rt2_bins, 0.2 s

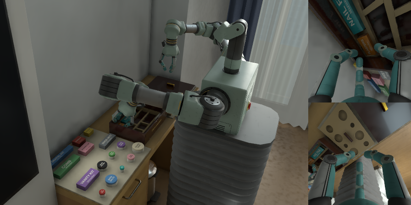R 419 -338 227, 0 0 -100, -94 -34 0, 26, tips 0 -21 147, 18 10 147, -18 10 147. L 527 44 68, 51 -1 -86, -86 1 -51, 34, tips 0 47 147, 12 -6 147, -12 -7 147. Base. Camera -150 1165 985, 34 -78 -52, -90 -42 5

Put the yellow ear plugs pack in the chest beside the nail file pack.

0 128 128 128 128 128 128 208 128 128 128 128 128 128 128 128 128 142 141 148 125 135 126 194 128 128 128 128 128 128 128 128 128 128 128 128
